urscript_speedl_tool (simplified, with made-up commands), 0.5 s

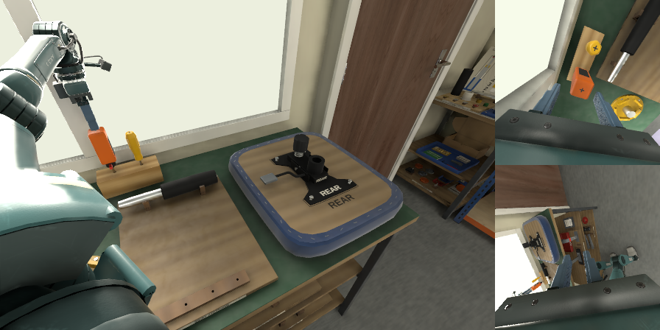R 561 266 -49, -21 77 60, 35 63 -69, 24. L -439 305 595, -1 100 -1, 58 0 -81, 64. Base. Head 38 38. Camera 557, 0 61 79, 100 0 0

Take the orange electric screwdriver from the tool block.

right: speedl(in_tool([0.000, 0.000, 0.000, 0.00, 0.00, 0.00]), a=5)
right: rq_move(200)
left: speedl(in_tool([0.002, 0.015, 0.097, -0.01, 0.01, 0.16]), a=5)
left: rq_move(116)
set_base([0.000, 0.000, 0.000])
set_head([0.00, 0.00])
